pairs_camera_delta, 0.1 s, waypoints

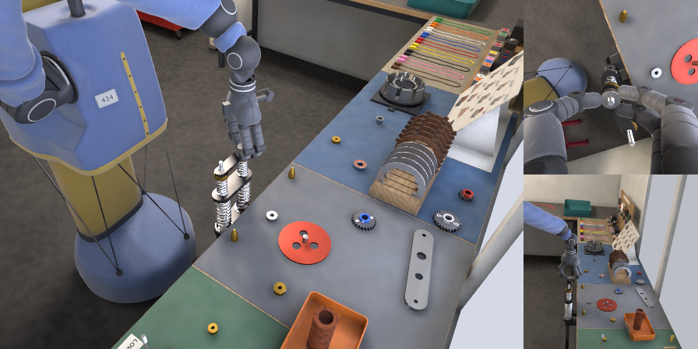R -51 -64 1008, -4 73 68, 47 61 -63, 20, tips 0 -24 158, 15 19 160, -15 17 159. Base. Camera 782, 3 -73 -68

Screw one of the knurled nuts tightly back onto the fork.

position x=+1 y=+0 z=+0 rotation rx=-1.0 ry=+17.5 rz=+15.7 grip=-14 thumb thumb_x=+0 thumb_y=+6 thumb_z=-2 index index_x=+0 index_y=-5 index_z=-2 middle middle_x=+0 middle_y=-3 middle_z=-2 | base forward=+0 left=+0 turn_left=+0.0
